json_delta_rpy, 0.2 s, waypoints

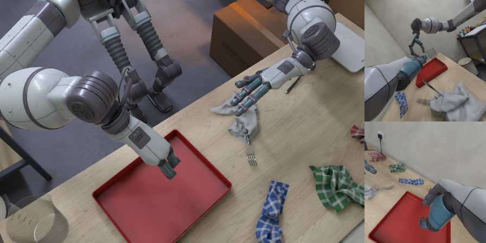R 770 -324 1046, -3 17 -98, 98 18 0, 40, tips 21 28 153, 30 88 154, 6 88 154. L 762 35 966, 6 -42 -90, -6 90 -43, 35, tips 72 -128 91, 37 -177 119, 6 -190 126. Base. Camera 1069 -467 1790, -41 29 -87, 58 82 0

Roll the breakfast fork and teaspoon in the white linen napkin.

{"right": {"position": {"x": 0.2, "y": 0.0, "z": -0.2}, "thumb": {"thumb_x": 0.1, "thumb_y": -0.2, "thumb_z": 0.0}, "middle": {"middle_x": 0.0, "middle_y": -0.5, "middle_z": 0.0}}, "left": {"position": {"x": -8.3, "y": -25.1, "z": -14.8}, "rotation": {"roll": -1.3, "pitch": -1.6, "yaw": -8.5}, "thumb": {"thumb_x": -0.1, "thumb_y": -0.6, "thumb_z": -0.1}}}
